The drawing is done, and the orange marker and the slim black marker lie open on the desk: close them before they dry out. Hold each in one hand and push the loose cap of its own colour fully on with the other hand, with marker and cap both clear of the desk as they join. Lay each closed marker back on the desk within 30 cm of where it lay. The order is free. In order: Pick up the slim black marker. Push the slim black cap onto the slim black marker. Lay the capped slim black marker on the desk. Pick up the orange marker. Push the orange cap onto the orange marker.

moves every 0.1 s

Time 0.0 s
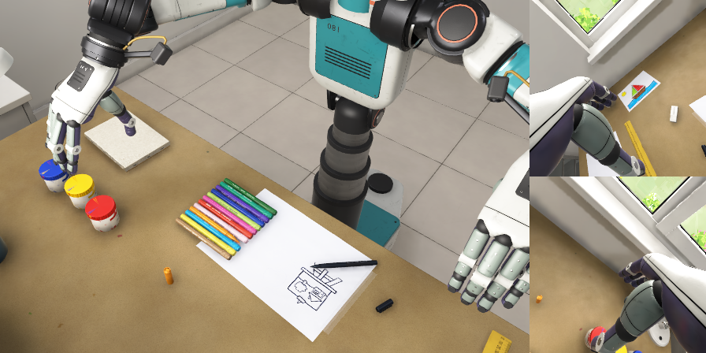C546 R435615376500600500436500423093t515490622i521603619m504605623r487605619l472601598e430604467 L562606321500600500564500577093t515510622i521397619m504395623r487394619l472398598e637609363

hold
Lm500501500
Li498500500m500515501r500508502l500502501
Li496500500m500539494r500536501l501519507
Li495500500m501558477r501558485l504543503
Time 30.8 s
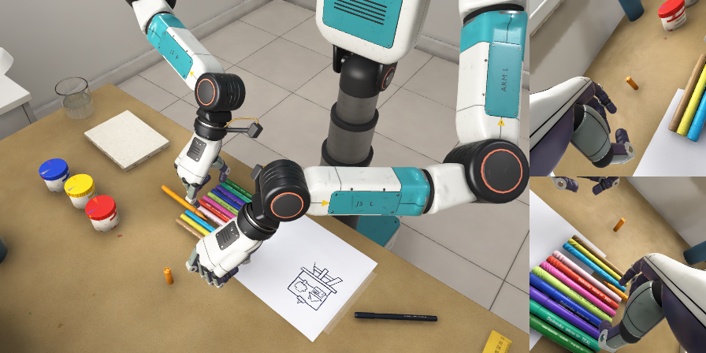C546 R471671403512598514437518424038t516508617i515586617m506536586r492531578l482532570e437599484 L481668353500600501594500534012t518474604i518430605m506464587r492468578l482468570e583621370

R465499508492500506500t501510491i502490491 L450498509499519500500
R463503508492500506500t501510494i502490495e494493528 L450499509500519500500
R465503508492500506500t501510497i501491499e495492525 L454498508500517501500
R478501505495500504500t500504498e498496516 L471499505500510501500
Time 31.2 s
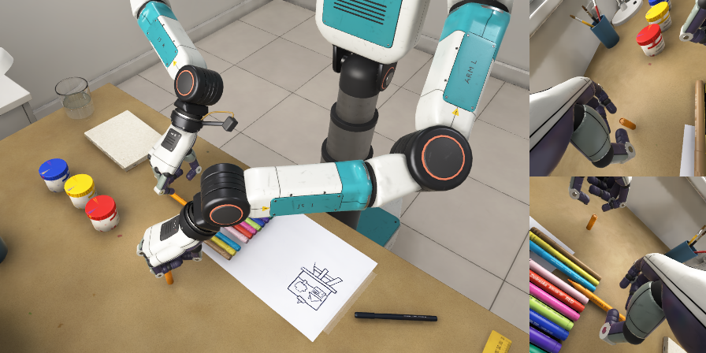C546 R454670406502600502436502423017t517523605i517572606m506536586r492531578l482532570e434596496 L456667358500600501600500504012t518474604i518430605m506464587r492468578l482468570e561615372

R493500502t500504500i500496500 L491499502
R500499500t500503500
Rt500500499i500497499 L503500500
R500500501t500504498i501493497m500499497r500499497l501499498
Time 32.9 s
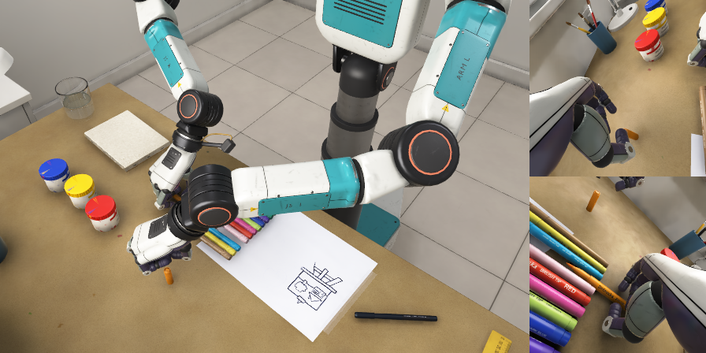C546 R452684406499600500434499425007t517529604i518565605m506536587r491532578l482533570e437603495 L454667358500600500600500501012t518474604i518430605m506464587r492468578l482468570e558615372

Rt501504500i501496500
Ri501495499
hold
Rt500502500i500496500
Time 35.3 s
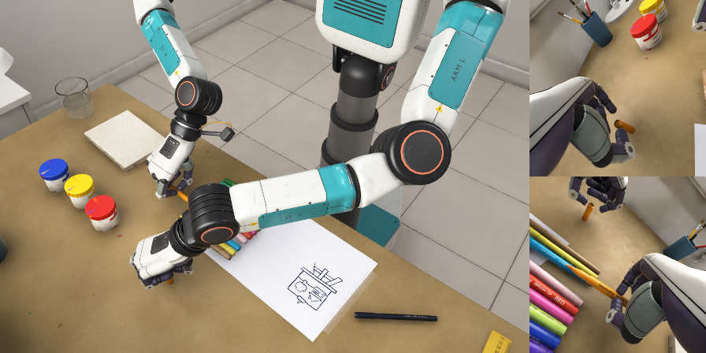C546 R453677407500600500434500425000t518537604i520556603m507532571r492529565l483531557e436600496 L454676356500600500600500500012t518474604i518430605m506464587r492468578l482468570e556616374

R501499500 L500513499
hold
hold
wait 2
L501500500
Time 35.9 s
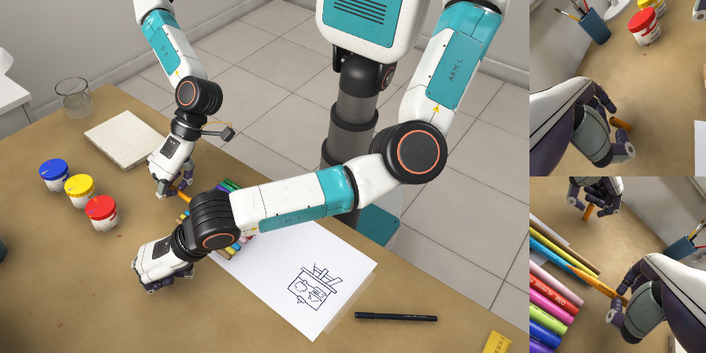C546 R453677406500600500434500425000t518537604i520556603m507532571r492529564l483531557e436600496 L454678356500600500600500500012t518474604i518430605m506464587r492468578l482468570e556617376

L502500500t500499501i500502500
Lt500495500i501505499
hold
Li501505499
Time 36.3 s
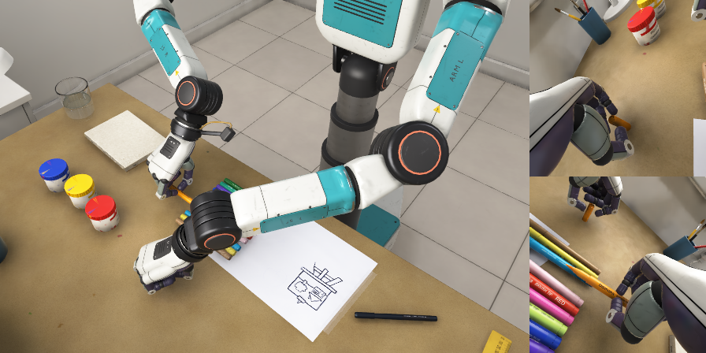C546 R453677406500600500434500425000t518537604i520556603m507532571r492529564l483531557e436600496 L455678356500600500600500500006t518470604i518434605m506464587r492468578l482468570e556617375

Lt500498500i500505499
hold
Lt500498500i500504499
Lt500497500i501504500
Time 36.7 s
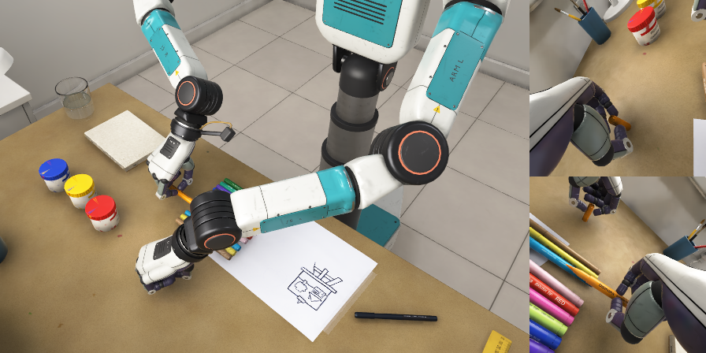C546 R453677406500600500434500425000t518537604i520556603m507532571r492529564l483531557e436600496 L455678356500600500600500500002t518469604i518439604m506464587r492468578l482468570e556617375

Lt500497500i501504500
Lt500496500i501504499
Lt500500499i500501499
Lt500498498i500503498m500501498r500501498l501500499
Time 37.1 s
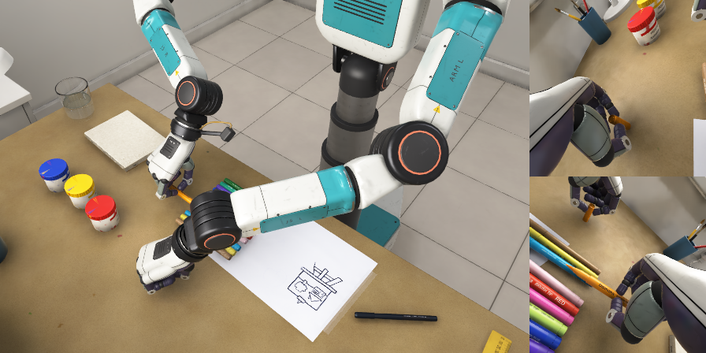C546 R453677406500600500434500425000t518537604i520556603m507532571r492529564l483531557e436600496 L455678356500600500600500500000t518467604i519442604m506464587r492468578l482468570e556617376

L500499500t500497498m500502496r500501496l501501496
L500496500t500496498i500504498m500502496l502501496
L500492500i501504498m500502496r500501496l502501496
L501491500m500502496r500501496l501500496
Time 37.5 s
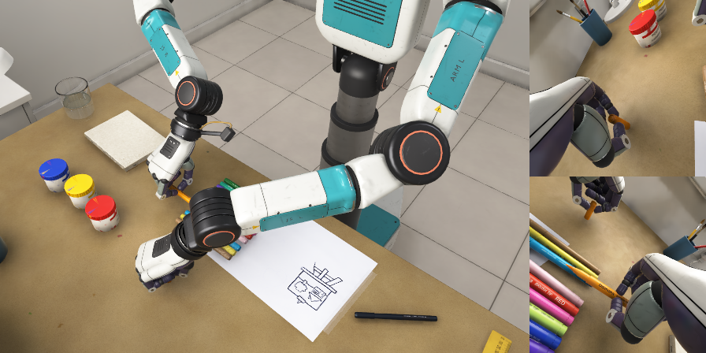C546 R453677406500600500434500425000t518537604i520556603m507532571r492529564l483531557e436600496 L454677356500600500600500500000t518465604i519442604m506466583r492469575l483469566e556617375

L501490500m500502496r500501496l501501496
L500486501m501501496r500501496l501500497
L500483501m501501496r500501496l501500497
Rt503519485i503484489m500501499r500500498 L500488500
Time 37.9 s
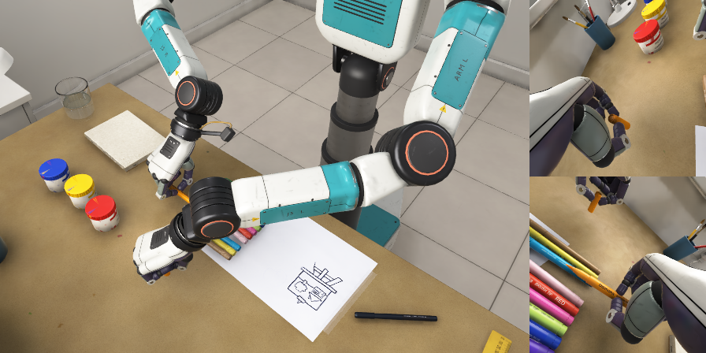C546 R453677406500600500434500425000t518537604i520556603m507532571r492529564l483531557e436600496 L455671356500600500600500500000t518465604i519442604m507468578r492470570l484470561e558616373

Lm500500497r500501496
hold
hold
R501486494497501496500 L509492498504501506500t501496498i501506497m500499498r499500497l500499500
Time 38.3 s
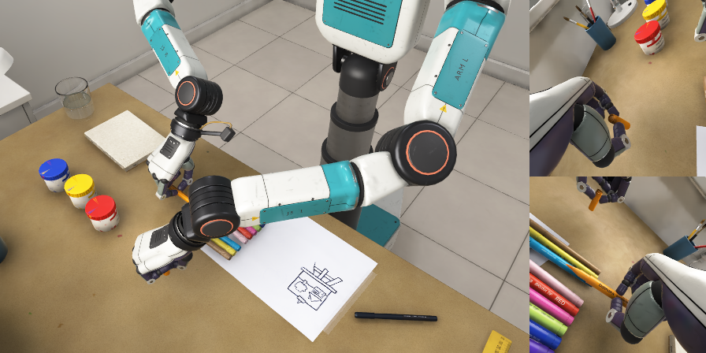C546 R453676406500600500434500425000t518538604i520556603m507533570r492528564l483531556e436600496 L455670356499600500600501500000t518465604i519442604m507468575r492471568l484470560e558615373

R503474488495501493500e495488501 L518484495508502512500t501490494i502512493m500499499r499499498l500499501e533505490
R505474483494501492500e495489498 L523480493509502514500t502483490i504517488m500500499
R507481479493500491500 L522479494510502515500t502482488i504518486m500500498r500500497l501500500
R506488476493500490500 L521479494510503514500t502481487i504518486m500500497r500500496l501500499
